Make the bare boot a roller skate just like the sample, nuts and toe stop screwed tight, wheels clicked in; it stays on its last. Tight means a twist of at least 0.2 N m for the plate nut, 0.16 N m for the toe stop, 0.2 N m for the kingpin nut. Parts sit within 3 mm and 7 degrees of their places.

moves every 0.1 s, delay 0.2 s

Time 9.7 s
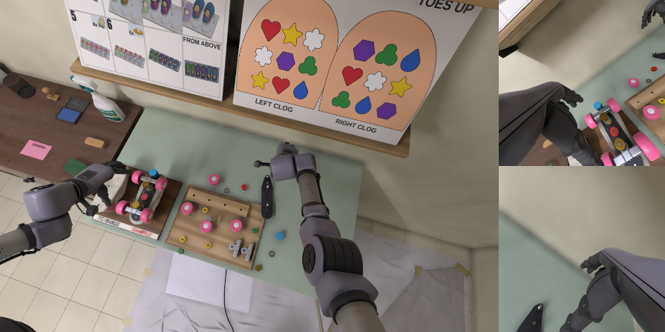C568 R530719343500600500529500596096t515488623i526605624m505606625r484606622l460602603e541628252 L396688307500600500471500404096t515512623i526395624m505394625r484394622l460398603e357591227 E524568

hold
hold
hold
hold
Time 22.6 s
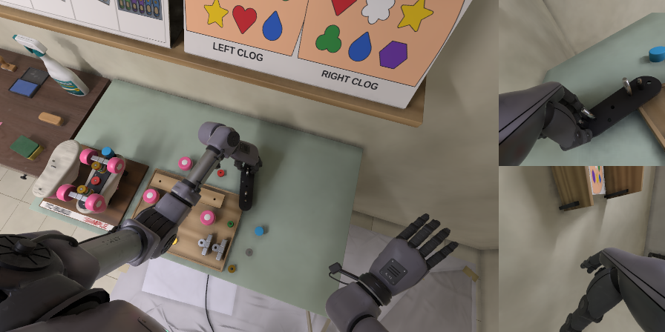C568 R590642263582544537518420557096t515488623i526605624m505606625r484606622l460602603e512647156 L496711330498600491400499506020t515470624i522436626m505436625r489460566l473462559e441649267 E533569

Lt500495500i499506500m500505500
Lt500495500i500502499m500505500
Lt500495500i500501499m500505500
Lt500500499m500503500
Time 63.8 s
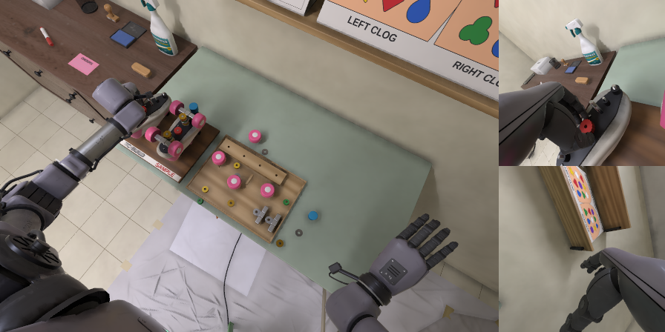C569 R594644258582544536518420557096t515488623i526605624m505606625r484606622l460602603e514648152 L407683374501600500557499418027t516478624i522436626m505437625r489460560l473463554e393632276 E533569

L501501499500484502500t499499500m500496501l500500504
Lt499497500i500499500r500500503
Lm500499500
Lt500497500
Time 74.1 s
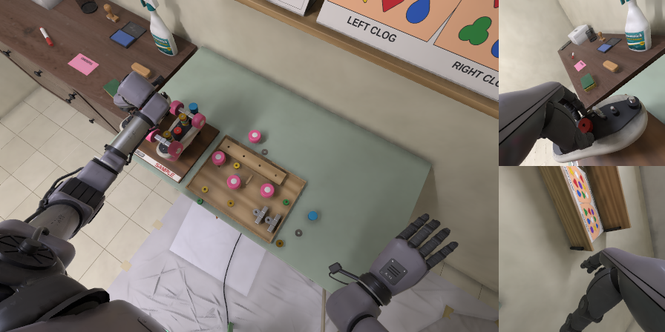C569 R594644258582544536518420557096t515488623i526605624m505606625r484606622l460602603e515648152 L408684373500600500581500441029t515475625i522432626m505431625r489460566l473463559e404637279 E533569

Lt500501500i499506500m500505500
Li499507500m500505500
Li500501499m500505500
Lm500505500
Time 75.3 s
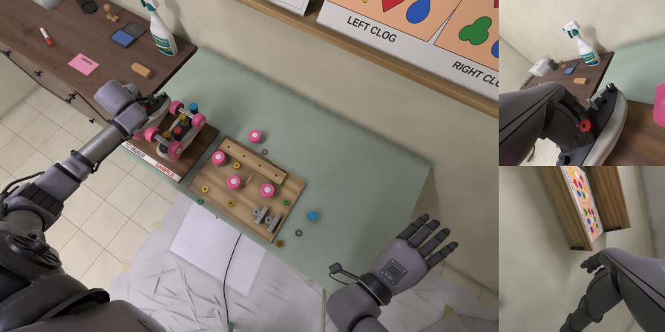C569 R594644259582544536518420557096t515488623i526605624m505606625r484606622l460602603e515648152 L408684374499600500519500402019t515474624i522441626m505441625r489459562l473463556e381623273 E533569

L500500500500505500500l500499498
L500500500t502484496i499511497m500506498r500499497l500499498
Lt502486497i499509497m500504498l500499498
L500499500500499500500t501493499i500505499m500502499r500500499l500500499
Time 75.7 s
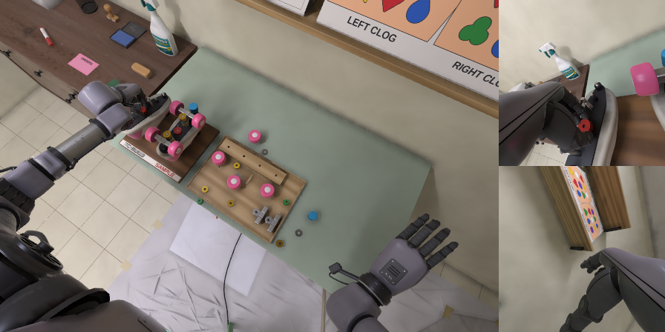C569 R594644258582544536518420557096t515488623i526605624m505606625r484606622l460602603e515648152 L408684373500600501497501400019t514474625i521441626m505441625r488459559l473462553e378619273 E533569

L500499500500498500500t499500500i500500499m500500499r500501501l500501501
L500498500500495500500m500500499r500501502
L500497500500489500500t500500499i500499500m500499500
L500498500499476500500t500500499
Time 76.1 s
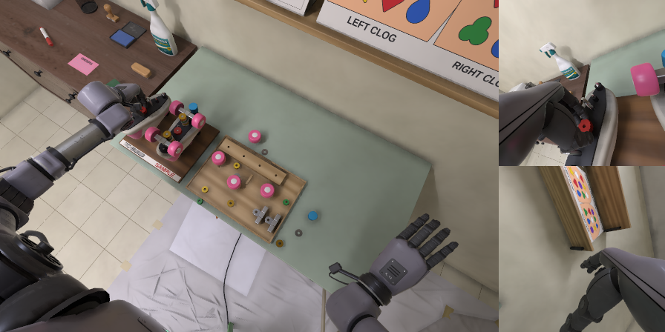C569 R593644258582544536518420557096t515488623i526605624m505606625r484606622l460602603e514648152 L408683373500600501499501400022t514476625i522440626m505439625r488459558l473462553e378620273 E533569

L499500501499459500500t501501500i500499500m500499500
L499502501500448500500t500505500i500495499m500495500l500500501
L500504500500444500500t501505500i501490499m500491500r500500503l500500503
L501503500500456501500i501490499r500500505l500500504
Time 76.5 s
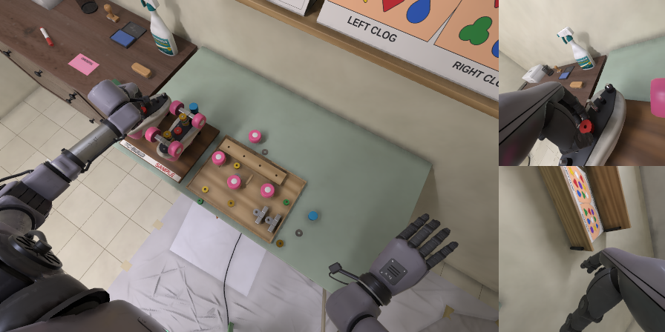C569 R593644258582544536518420557096t515488623i526605624m505606625r484606622l460602603e514648152 L408683374500600500544500410024t514477624i522438626m505438625r489460559l473462553e392631275 E533569

L502501500500479501500t501500500i501495500r500500505l500500504
L500501499499495501500t500498500i500499500m500499500r500500504l500500503
L499501499499499501500t500497500
Lt500497500l500500501
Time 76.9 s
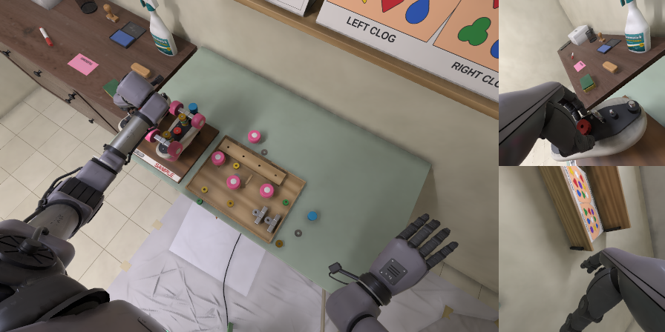C569 R593644258582544536518420557096t515488623i526605624m505606625r484606622l460602603e514648152 L408683374501600501582500442037t515481624i523429625m505430625r489460564l473463558e405637279 E533569

hold
hold
Lt500499500
L499500500
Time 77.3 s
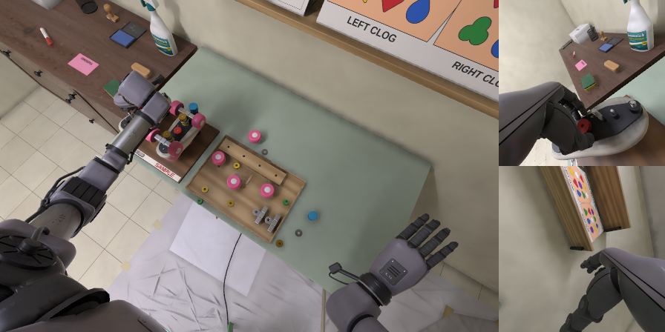C569 R593644258582544536518420557096t515488623i526605624m505606625r484606622l460602603e514648152 L408684374500600500582500443033t515477624i523429626m505430625r489460566l473463559e405637280 E533569

hold
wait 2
L499500499t500497500i500504500m500503500
L499500499500503500500t500496500i499506500m500505500
L500500499500519500500t500496500m500505500
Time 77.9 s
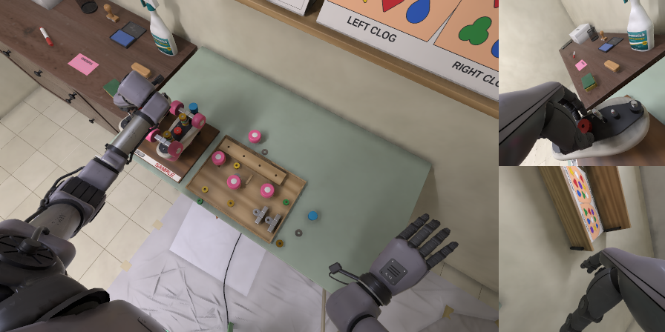C569 R594644258582544536518420557096t515488623i526605624m505606625r484606622l460602603e515648152 L408684373500600500582500443032t515476624i523430626m505430625r489460566l473463559e405637280 E533569

L501500500500537500500t500501500i499506500m500505500
L500500500500545500500i499506500m500505500
L499499500500545499500i499506500m500505500
L501499500500546498500i499507500m500505500
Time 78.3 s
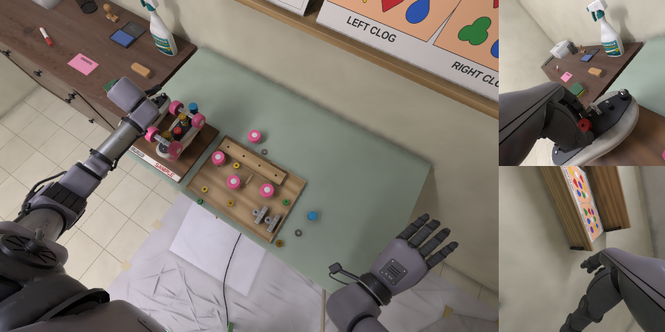C569 R593644258582544536518420557096t515488623i526605624m505606625r484606622l460602603e515648152 L407684373499600500548500412024t516476624i522437626m505437625r489460566l473463559e391631274 E533569

L502500500501543499500i500501499m500505500
L501499499501527499500t500498500i500504499m500501500
Lt500491498i500506498m500502498r500500499
L501500500500502499500t501485496i499510497m500504497r500500497l500500497
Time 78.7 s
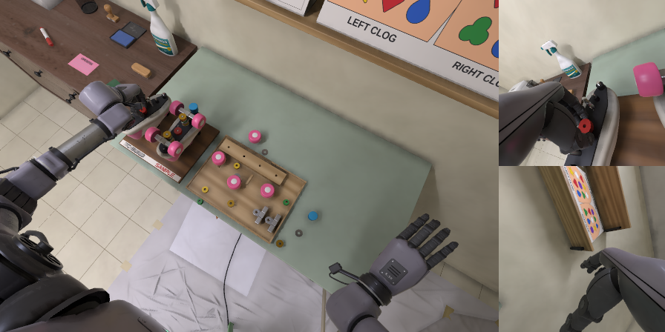C569 R593644258582544536518420557096t515488623i526605624m505606625r484606622l460602603e515648152 L408684373500600500494500400022t515477625i522439626m505441626r489460566l473463559e377619274 E533569

Lt501486497i499509497
Li499509497m500505498r500500497
Lr500500497l500500498
Ll500500498
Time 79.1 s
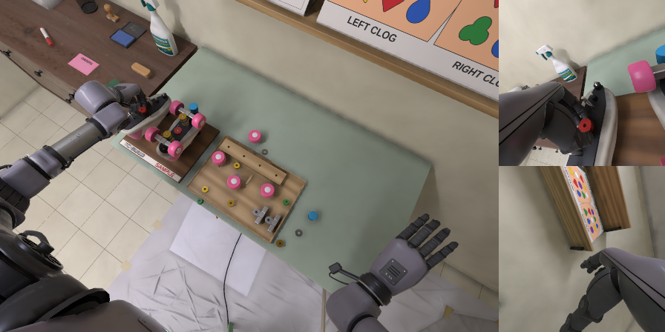C569 R593644258582544536518420557096t515488623i526605624m505606625r484606622l460602603e515648152 L408684373500600500492500400019t515475624i522440626m505442625r489460563l473463556e377618274 E533569

Lr500500497l500500498
L501500500r500499497l500499498
hold
Lr500499498l500499498
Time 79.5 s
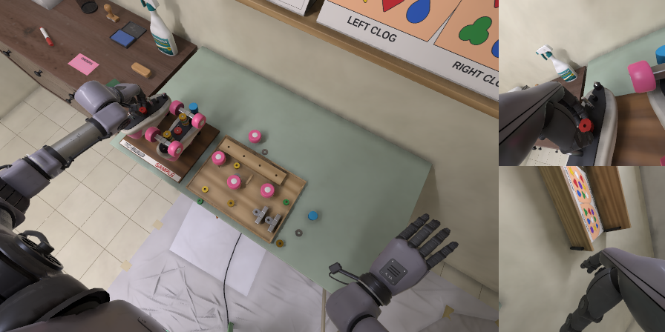C569 R593644258582544536518420557096t515488623i526605624m505606625r484606622l460602603e515648152 L408684373500600500492500400019t515475624i522440626m505442625r489459559l473462554e377618274 E533569

hold
Lt502487497m500504499r500499498l500499498
L501499500500499500500t501493499i500505499m500502500r500500499l500500499
L501498500t499500500i500501500m500500499r500500501l500500501
L501497499500495500500t500501500i500499500m500500499
L500496500500489500500m500499500
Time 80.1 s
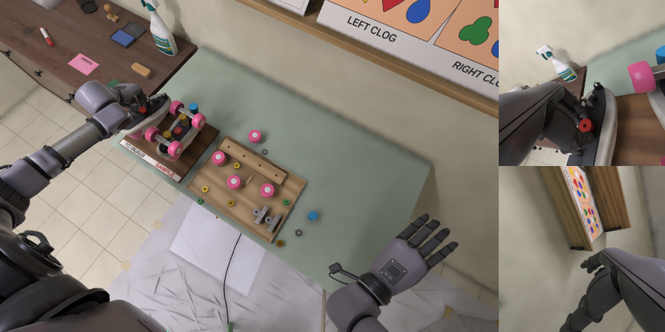C569 R593644258582544536518420557096t515488623i526605624m505606625r484606622l460602603e515648152 L408683373500600500493500400020t515475624i522440626m505442625r488458556l473461551e377618274 E533569

L500498500500480500500t501500500i500499500m500499500
L500500500500469500500t501501500i500499500m500498500
L500502500499463500500t500505500i500495500m500495500
L500503501499462500500t500505500i501491499m500490500r500501504l500501503
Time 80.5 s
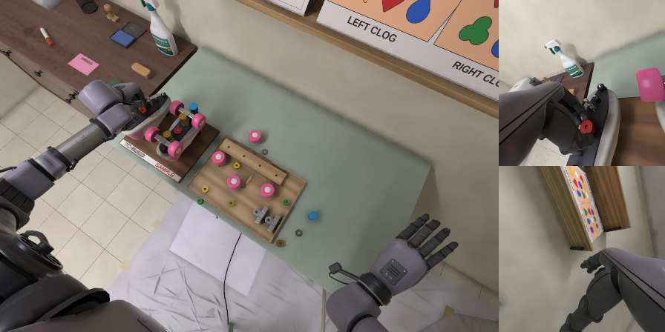C569 R593644258582544536518420557096t515488623i526605624m505606625r484606622l460602603e514648152 L408682373501600500516500401023t515477624i522439626m505440625r488458558l473461553e382624273 E533569

L499503501500460501500t500502500m500491500r500501505l500501505
L499503500500460501500t500499500r500501506l500501505
L500502499499470501500t500497500r500501504
L500501500499485501500t500497500r500501503l500500502
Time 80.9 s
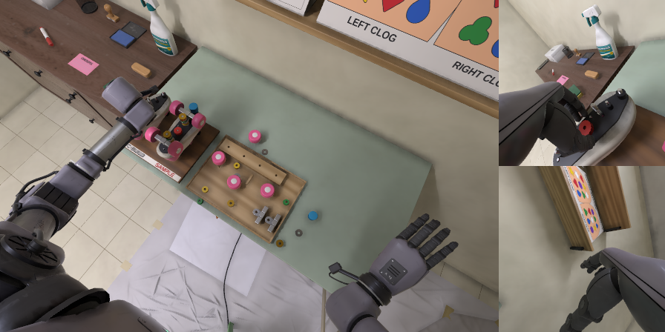C569 R594644258582544536518420557096t515488623i526605624m505606625r484606622l460602603e514648152 L408683374501600501568500427036t515481624i522430625m505430625r489459562l473462557e400635277 E533569

Lt500497500r500500502
hold
hold
hold
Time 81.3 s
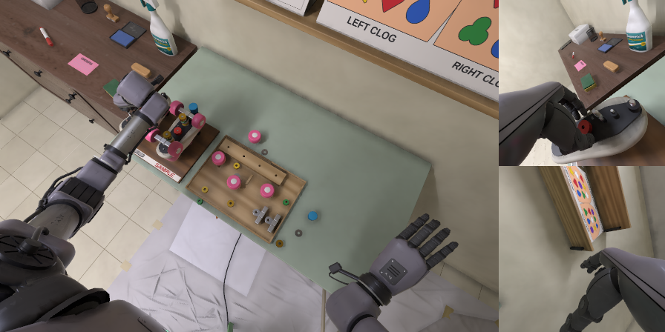C569 R593644258582544536518420557096t515488623i526605624m505606625r484606622l460602603e514648152 L408683373501600500581500442033t515477624i523430625m505429625r489460566l473462559e404636279 E533569

hold
L499500500500499500500
hold
hold
L500500498
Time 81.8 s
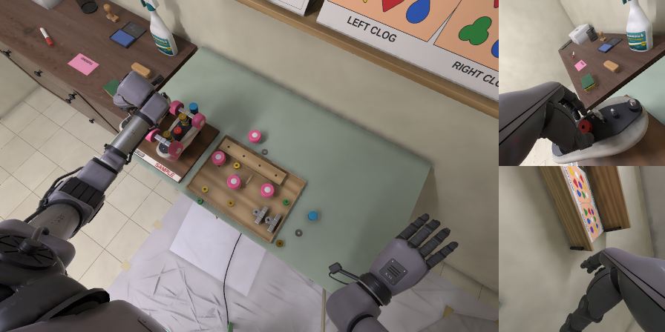C569 R594644258582544536518420557096t515488623i526605624m505606625r484606622l460602603e514648152 L408684374500600500582500443033t515477624i523430625m505429625r489460566l473462559e405636280 E533569

L500500497
hold
hold
L500500500
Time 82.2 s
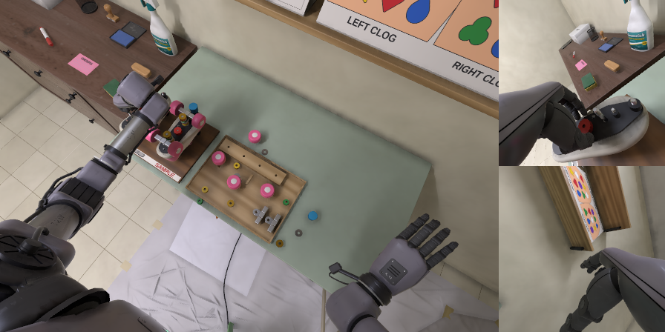C569 R593644258582544536518420557096t515488623i526605624m505606625r484606622l460602603e515648152 L408684373500600500582500443033t515477624i523430625m505429625r489460566l473462559e404637279 E533569

hold
Lt500498500i500501500m500501500
Lt500495500i500504500m500504500
Lt500495500
Lt500500499i500505500m500504501
Lt500501499i500505500m500504500
Lt500501500i500505500m500505500
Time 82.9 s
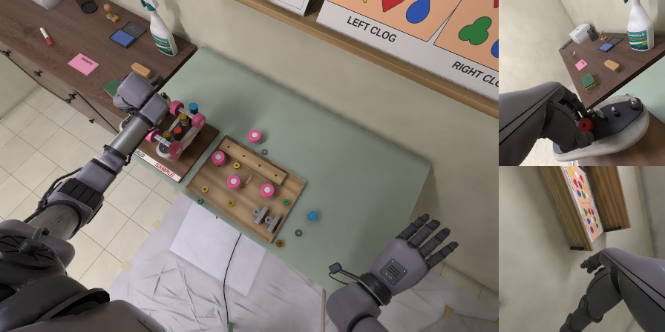C569 R594644258582544536518420557096t515488623i526605624m505606625r484606622l460602603e514648152 L408684373500600500582500443027t515475625i522433625m505433625r489460566l473462559e404637279 E533569

Li500505500m500505500
Li500505500m500505500
L500500500500503500500i500501500m500505500
L500500500500519500500m500503500
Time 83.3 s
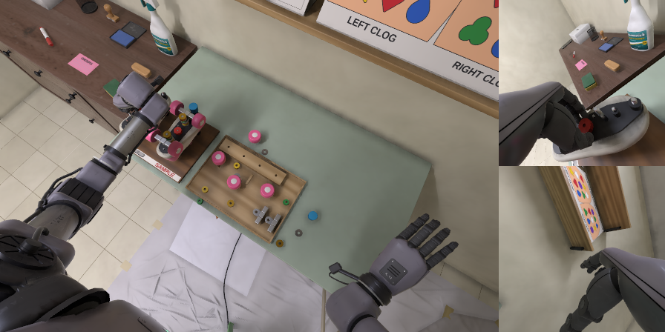C569 R594644258582544536518420557096t515488623i526605624m505606625r484606622l460602603e514648152 L408684373500600500582500443023t515476625i522438626m505438625r489460566l473462559e404637279 E533569

L501500500500535500500t501491499i500504499m500502499r500500499
L501500499500542500500t501485497i499507498m500504498r500500497l500500497
L501500500500544500500t501480495i499510497m500506497
L501500500500544499500t501483495i499511496m500506497r500500497
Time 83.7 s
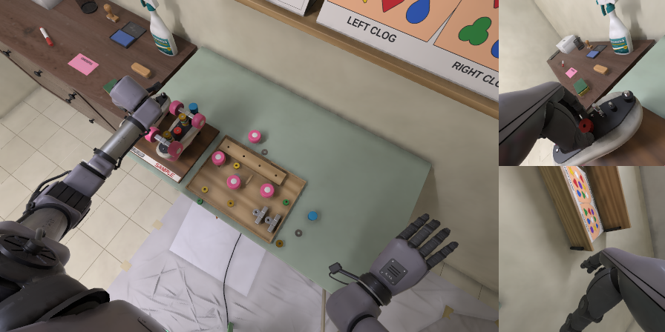C569 R593644258582544536518420557096t515488623i526605624m505606625r484606622l460602603e515648152 L407684373500600500557500418020t515475625i522439626m505441625r489460566l473462559e391631274 E533569

L501499500500541499500t501482495i499513496m500508497r500500497l500500498
L501499500501525499500l500500498
Lr500500497l500500498
Lt502485496i499511496m500506497l500499498
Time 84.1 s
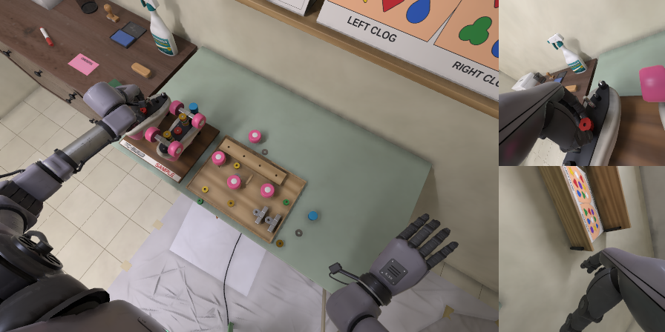C569 R593644258582544536518420557096t515488623i526605624m505606625r484606622l460602603e515648152 L408684373499600500500500400018t515473624i522439626m505442625r489460561l473462556e378619273 E533569

Lt501487497i499510497m500505498r500499497l500499498
Lt501490498i499507498m500504498
L500499500t500496499i500502499m500501499r500500501l500501500
L500498500500498500500t500499500i500499500m500499500l500501501
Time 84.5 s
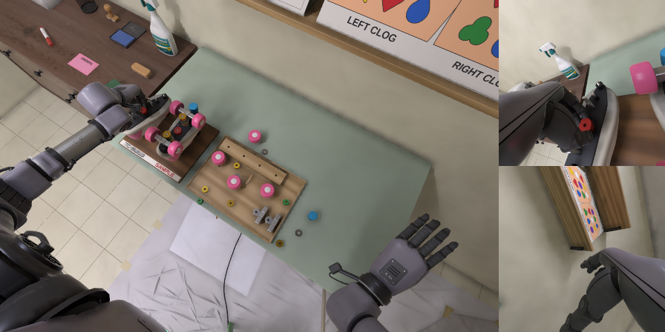C569 R593644258582544536518420557096t515488623i526605624m505606625r484606622l460602603e515648152 L408684373500600500497500400018t515474625i522439626m505442625r488459558l473461553e377619273 E533569

L500497500500492500500t500500499
L500496500500484500500t500501500l500500501
L500499500499468500500i500499500m500499500
L500502501499453500500t500502500i500497500m500497500
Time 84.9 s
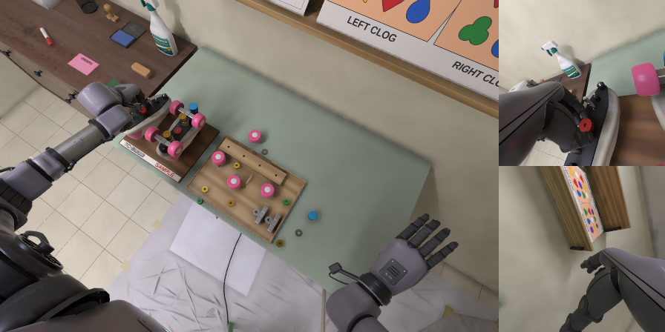C569 R593644258582544536518420557096t515488623i526605624m505606625r484606622l460602603e514648152 L408683373500600500506500400022t514475624i522438626m505440625r489459560l473462554e379621273 E533569

L501503501500445500500t501505500i501491500m500491500r500500502l500500502
L500503500500448501500t501505500m500490500r500501504l500500503
L500502499499467501500t501503500m500493500r500501505l500500504
L501501499t500499500i500499499r500500504
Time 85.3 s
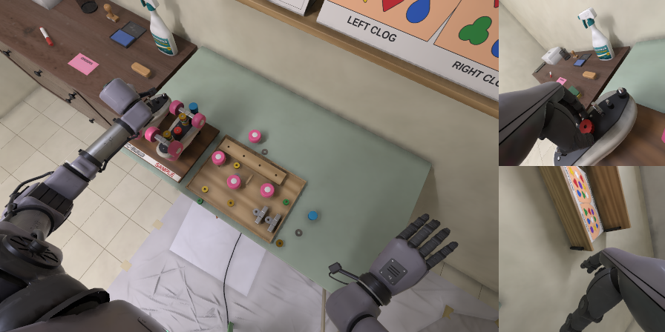C569 R594644258582544536518420557096t515488623i526605624m505606625r484606622l460602603e514648152 L408683373501600501569499427031t514479625i522432626m505435625r489460561l473462555e400635277 E533569

Lt500497500l500500502
L500501500500500501500t500496500
hold
hold
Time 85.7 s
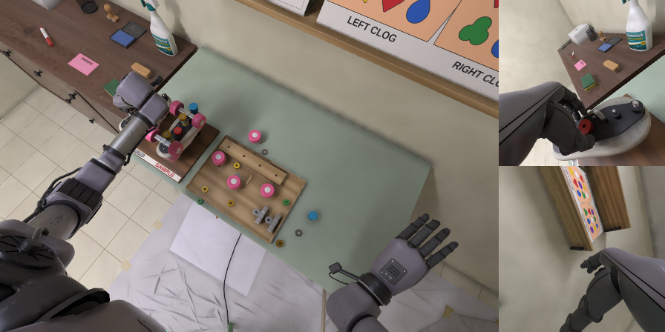C569 R593644258582544536518420557096t515488623i526605624m505606625r484606622l460602603e514648152 L408684373500600500581500442034t515479625i523430625m505430625r489460565l473462559e404637279 E533569

Lt500498500i500501500m500502500
L500500499500503500500t500494500i500504500m500505500
L500500499500519500500t500499500m500505500
L500500500500537500500i500504501m500505500
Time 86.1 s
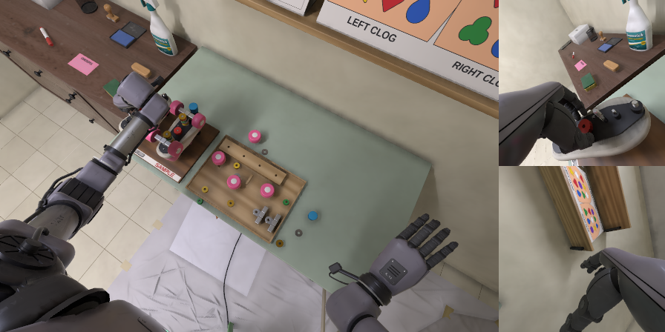C569 R594644258582544536518420557096t515488623i526605624m505606625r484606622l460602603e514648152 L408684373500600500580500440030t515476625i522431625m505432625r489460566l473462559e403636279 E533569

L499500500500544500500i500504501m500505500
L500499500500546500500i500505500m500505500
L501499500500546499500i499507500m500506500
L502499500500542498500i499509499m500506500
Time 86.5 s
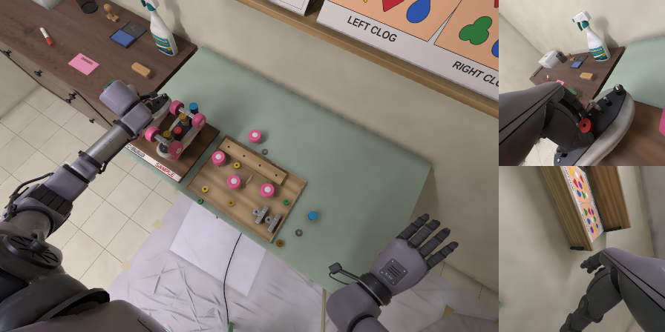C569 R593644258582544536518420557096t515488623i526605624m505606625r484606622l460602603e515648152 L407684373498600500531500405026t515477625i522434626m505438626r489460566l473462559e385627273 E533569

L505500499501527498500i499510499m500506500
L507501498i499513498m500506500
Li499512498m500506500
Lt500496499i499509497m500501499
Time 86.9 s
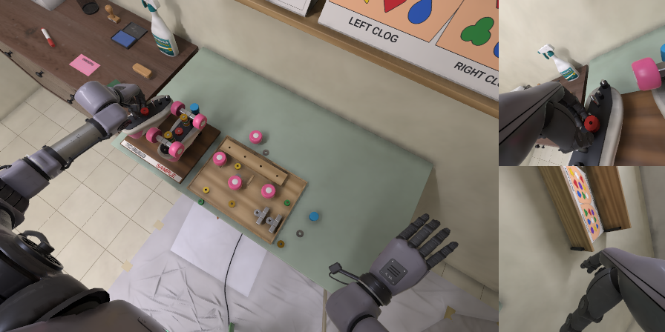C569 R595641258582544537518420557096t515488623i526605624m505606625r484606622l460602603e517645151 L407680372498600501492501400020t515476625i522437627m505446626r489460566l473462559e378614272 E533569

Lt501488498i499508497m500503498r500500499
Lt503481496i499510496m500504497r500500497l500500497
Lt502487498i499508498m500503499r500500498l500500498
L501500499499499500500t501499500i500502500m500500501r500500501l500500501
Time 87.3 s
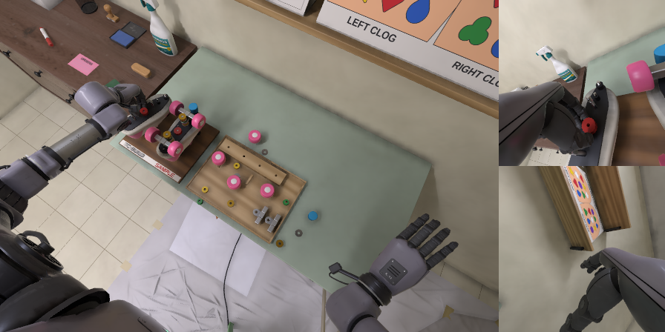C569 R593644258582544536518420557096t515488623i526605624m505606625r484606622l460602603e515648152 L408683373500600501491501400016t514475625i521441626m505449624r489460564l473462558e376617273 E533569

L501499499499496500500t500503500i500501500m500498501l500500502
L501498500500491500500t500503500i500500499
L500498500500484500500t500502500i500500499m500498500
L500499500500472500500t500502500i500499500m500498500
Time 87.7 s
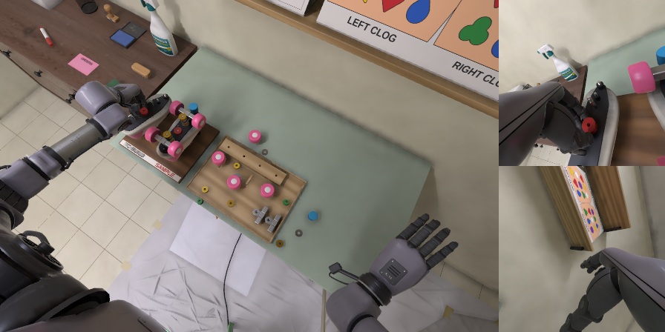C569 R593644258582544536518420557096t515488623i526605624m505606625r484606622l460602603e515648152 L408683373500600500498500400019t514478625i522440627m505448625r489460565l473462559e377618273 E533569

L500500500500464500500t500504500i500496500m500496500
L500502501500461500500t501506499i501492499m500490500
L499503501500460501500i501490499m500486500
L500503500499460501500m500487500r500500501
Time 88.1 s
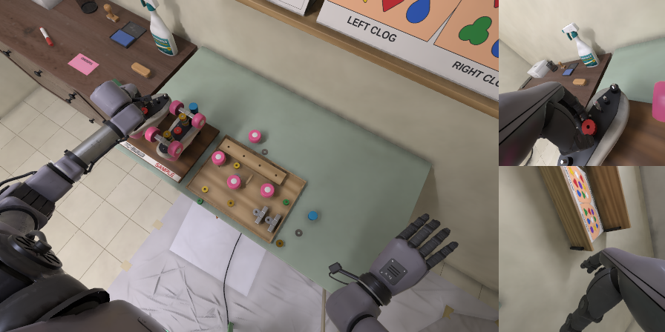C569 R594644258582544536518420557096t515488623i526605624m505606625r484606622l460602603e514648152 L408683373501600500546500411027t514482625i522436626m505443625r489460565l473462559e388629274 E533569

L501502500499465501500t501500500i500497500
L500501500500481501500t500499500m500496500
L499500500500494501500t500498500
Lt500497500
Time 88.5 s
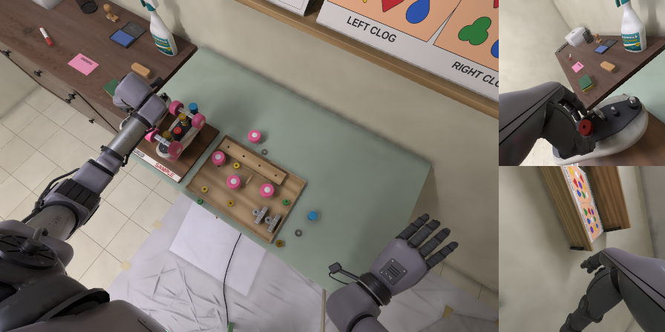C569 R594644259582544536518420557096t515488623i526605624m505606625r484606622l460602603e514648152 L408684373501600500581500441039t515484624i523429626m505430625r489460566l473462559e404636279 E533569

Lt500497500l500500501
L501500500t500497500
L501501499t500497500
L501501499t500497500
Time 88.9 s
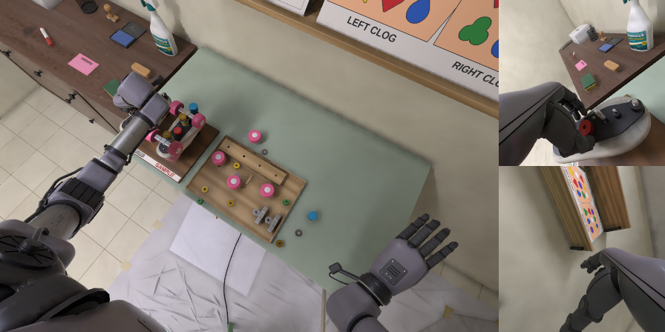C569 R594644258582544536518420557096t515488623i526605624m505606625r484606622l460602603e514648152 L408684373500600500582500442036t515481624i523430626m505430625r489460566l473462560e404637279 E533569

Lt500497500
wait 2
Lt500501500i500502499
Lt500497500i500505499m500504500
Lt500496500i500505500
Lm500504500
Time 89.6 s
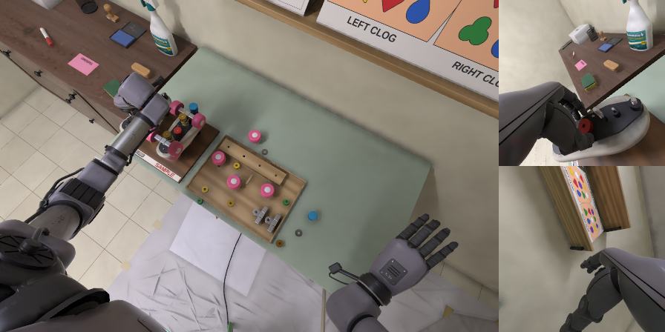C569 R594644258582544536518420557096t515488623i526605624m505606625r484606622l460602603e515648152 L408684373500600500582500442033t515478624i522431625m505430625r489460566l473462560e405637279 E533569

Lt500501500i500503500m500504500
Li500505500m500504500
Lm500504500
Li500504500m500505500
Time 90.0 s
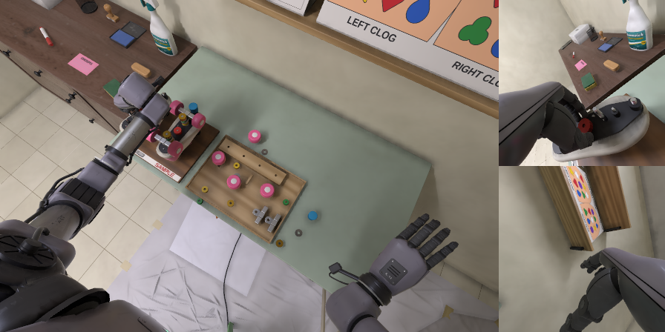C569 R594644258582544536518420557096t515488623i526605624m505606625r484606622l460602603e514648152 L408684373500600500582500442027t515477624i522436625m505435625r489460566l473462560e405637279 E533569

Li500505500m500504500
Li500505500m500505500
Li500500499m500505500
L501500500500513500500t500497500i500502499m500501500
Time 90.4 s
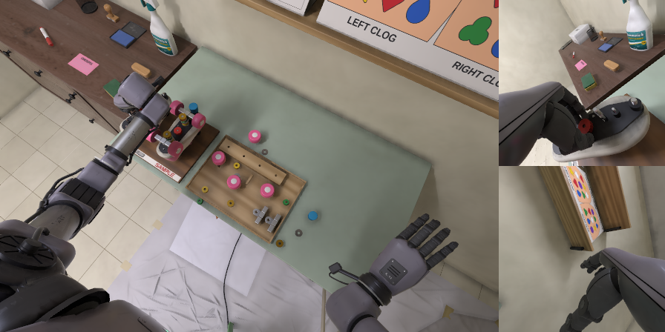C569 R593644258582544536518420557096t515488623i526605624m505606625r484606622l460602603e514648152 L408684373500600500582500442023t515478624i522440626m505440625r489460566l473462560e405637279 E533569

L501500500500531500500t501490499i500505499m500502499r500500499l500500499
L501500499500541500500t501485497i499508498m500504497r500500497l500500497
L501500500500544499500t501486497i499509497m500505497
L501500500500545499500t501486496i499511496m500506497r500500497
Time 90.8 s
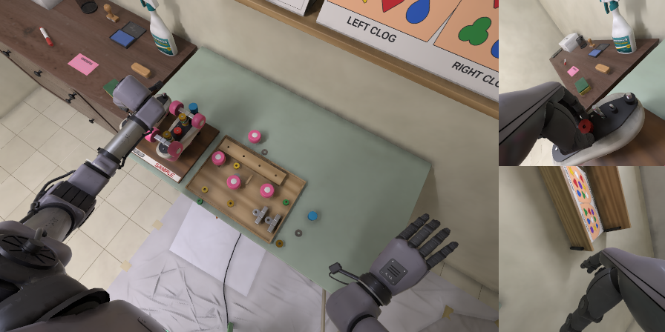C569 R593644258582544536518420557096t515488623i526605624m505606625r484606622l460602603e515648152 L408684373499600500561500421020t515476624i522440626m505442625r489460566l473462559e393633274 E533569

L501499499500544499500t501484496i499511496m500506497r500500497l500500498
L501499499500531499500i499512496l500500498
L500499500500513499500r500500497l500500498
Lt501488497i499510497m500505498l500500498
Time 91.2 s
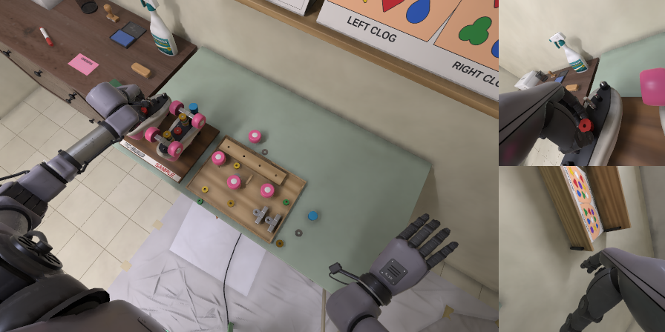C569 R593644259582544536518420557096t515488623i526605624m505606625r484606622l460602603e515648152 L408684373499600500501500400018t515475624i522440626m505443625r489460562l473462556e378620273 E533569

Lt501490497i499509497m500504498r500499497l500499498
Lt501490498i499508498m500503499
L500499499500499500500t500495499i500504499m500501499r500500499l500500499
L500498499500498500500t500499500i500499500m500500499r500501502l500501501
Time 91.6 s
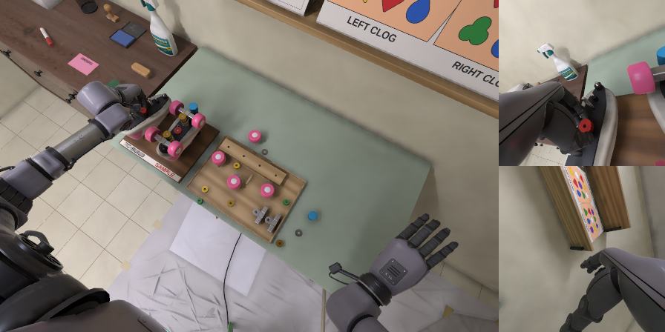C569 R593644258582544536518420557096t515488623i526605624m505606625r484606622l460602603e515648152 L408684373500600500495500400019t515475624i522441626m505443625r488459558l473462554e377619273 E533569

L500497499500494500500t500501500m500499500
L500497500500488500500
L499499500500473500500t500501500i500500499m500499500
L499501500499455500500t500502500i500498500m500498500
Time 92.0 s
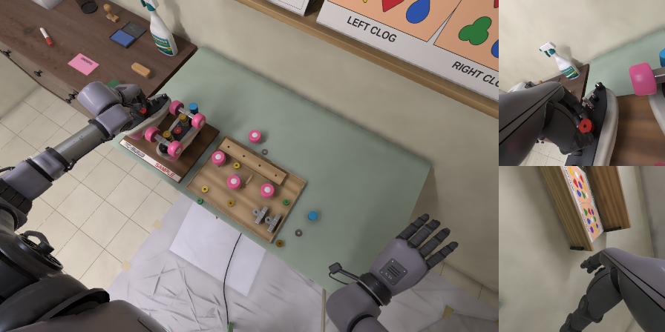C569 R593644258582544536518420557096t515488623i526605624m505606625r484606622l460602603e514648152 L408683373500600500503500400022t515477624i522439626m505441625r489460560l473462554e378620273 E533569

L500503500499445500500t500505500i501494500m500494500r500500501l500500501
L501504501500444501500t501505500i501489499m500489500r500500503l500500503
L501503500500460502500t501502500i501492499r500500504l500500504
L501501499499483501500t500499500i500496500m500495500r500500504
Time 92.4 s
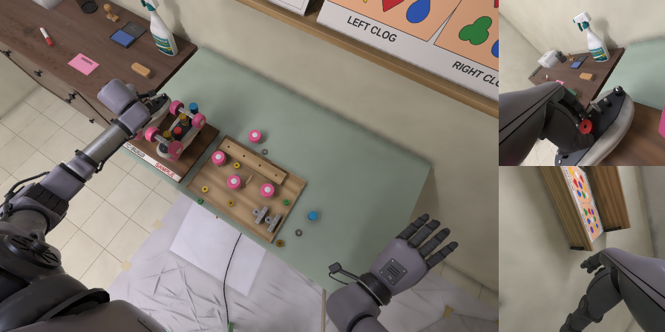C569 R594644258582544536518420557096t515488623i526605624m505606625r484606622l460602603e514648152 L408683373501600500564499424029t514480624i522435626m505437625r489460560l473462555e399635277 E533569

L499501499499496501500t500497500r500500503l500500502
Lt500497500
L501500500t500497500r500500501l500500501
Lt500499500i500502499
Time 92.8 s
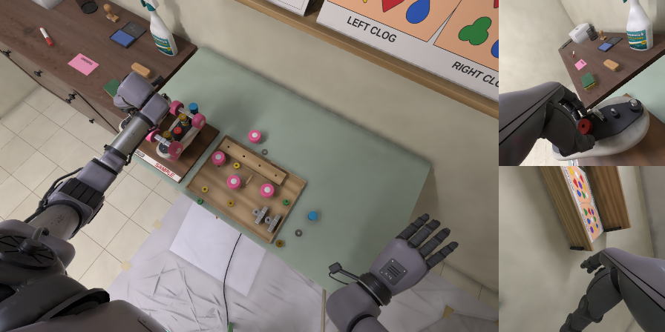C569 R593644258582544536518420557096t515488623i526605624m505606625r484606622l460602603e514648152 L408684373500600500582500443035t515480624i523429626m505429625r489460565l473462559e405637279 E533569

Lt500496500i500505499m500503500
L500500499500501500500t500496500i499505500m500504500
L500500499500514500500t500496500m500504500
L500500500501532500500t500496500i500504500m500504500
